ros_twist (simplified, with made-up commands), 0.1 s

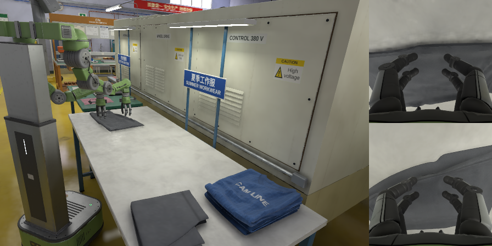R 623 -147 60, 0 0 -100, -61 -80 0, 52, tips 18 -34 146, 18 34 147, -18 34 147, -18 -34 146. L 459 -20 61, 0 0 -100, 60 80 0, 52, tips 18 34 146, 18 -34 146, -18 -34 146, -18 34 146. Base. Camera -1008 -1270 667, 89 32 -33, 36 -93 5

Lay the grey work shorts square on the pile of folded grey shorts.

right_twist: {linear: {x: -0.015, y: 0.004, z: -0.086}, angular: {x: -0.01, y: 0.01, z: 0.15}}
right_gripper: {position: 0.052}
right_thumb: {thumb_x: 0.000, thumb_y: 0.000, thumb_z: 0.000}
right_index: {index_x: 0.000, index_y: 0.000, index_z: 0.000}
right_middle: {middle_x: 0.000, middle_y: 0.000, middle_z: 0.000}
right_ring: {ring_x: 0.000, ring_y: 0.000, ring_z: 0.000}
left_twist: {linear: {x: -0.009, y: -0.035, z: -0.085}, angular: {x: 0.00, y: -0.03, z: 0.10}}
left_gripper: {position: 0.052}
left_thumb: {thumb_x: 0.000, thumb_y: 0.000, thumb_z: 0.000}
left_index: {index_x: 0.000, index_y: 0.000, index_z: 0.000}
left_middle: {middle_x: 0.000, middle_y: 0.000, middle_z: 0.000}
left_ring: {ring_x: 0.000, ring_y: 0.000, ring_z: 0.000}
cmd_vel: {linear: {x: 0.000, y: 0.000}, angular: {z: 0.00}}
